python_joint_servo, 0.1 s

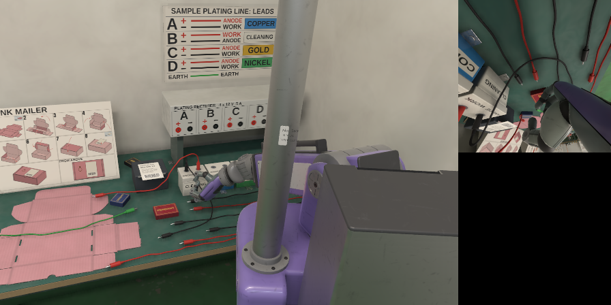R joints -24 63 12 65 -47 118, 519 366 100, 51 86 -6, -41 18 -89, 6, tips 18 30 104, 18 66 106, 6 36 87, -9 32 78, -18 32 70. Torso joints 689. Base. Camera -599 259 819, 88 -1 -47, 2 -100 5
arm.servo_j([-0.421, 1.105, 0.012, 1.138, -0.821, 2.062])
arm.gripper.move(0.006)
arm.move_thumb(0.018, 0.030, 0.104)
arm.move_index(0.018, 0.066, 0.106)
arm.move_middle(0.006, 0.036, 0.087)
arm.move_ring(-0.009, 0.032, 0.078)
arm.move_little(-0.018, 0.032, 0.070)
torso.move(0.689)
base.move(0.000, 0.000, 0.000)

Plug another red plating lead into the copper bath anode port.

arm.servo_j([-0.473, 1.135, 0.012, 0.936, -0.809, 1.951])
arm.move_thumb(0.017, 0.030, 0.104)
arm.move_index(0.018, 0.065, 0.106)
arm.move_middle(0.006, 0.036, 0.086)
